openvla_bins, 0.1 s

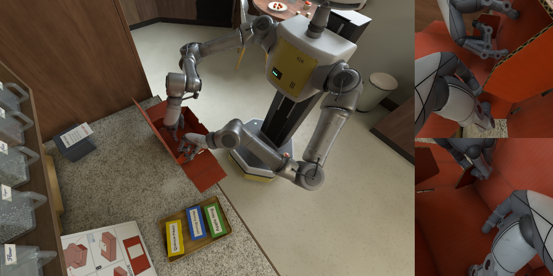R -131 -21 865, 10 55 83, -35 80 -49, 37, tips 12 13 134, 17 85 135, 7 47 73, -11 44 65. L -98 73 768, -51 74 44, 76 62 -16, 0, tips 19 -44 121, 20 -58 123, 7 -48 68, -11 -47 61. Base. Camera 1647, 0 -52 -85

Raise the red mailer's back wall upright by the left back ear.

128 128 128 128 128 128 88 128 126 128 128 130 128 128 129 127 128 128 128 128 128 128 128 128 128 0 128 128 128 128 128 128 128 128 128 128 128 128 128 128 128
